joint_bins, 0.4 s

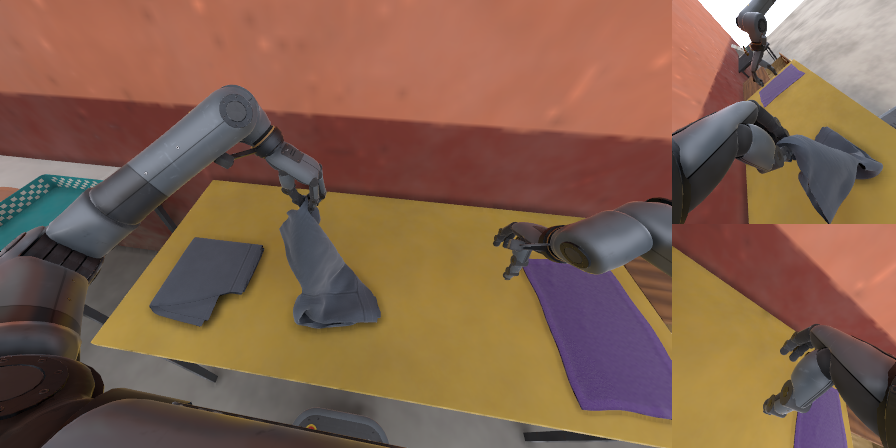R joints 4 83 -9 115 -123 59 -139, 504 -328 480, 0 -1 -100, 99 -12 0, 73, tips 17 2 124, 28 92 125, 6 92 125, -17 92 121. L joints 40 57 -24 114 100 -85 -36, 507 140 579, 0 0 -100, 1 100 0, 0, tips 17 -43 121, 25 -59 126, 6 -56 124, -13 -51 121. Torso joints 822. Base. Head 9 49. Camera 128 12 963, 65 10 -75, 15 -99 0

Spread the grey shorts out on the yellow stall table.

133 122 121 129 121 129 129 192 128 128 128 128 128 128 128 128 128 128 128 128 94 142 137 136 122 143 114 0 128 128 128 128 128 128 128 128 128 128 128 128 128 128 128 128 128 128
